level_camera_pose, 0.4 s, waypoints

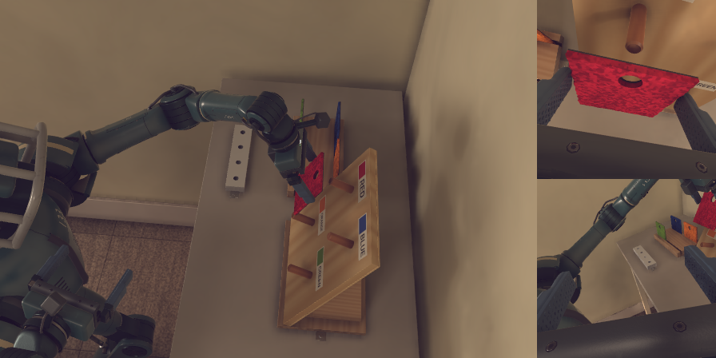R -271 933 542, 34 14 93, 94 5 -35, 110. L 112 1052 833, 46 89 -4, -9 0 -100, 103. Base. Camera 1342, 2 79 62, 100 -2 0
R432733386534514593594505465110 L528763458546589496491500400103 B500500500

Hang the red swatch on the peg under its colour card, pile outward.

L534766458545589496491500400099
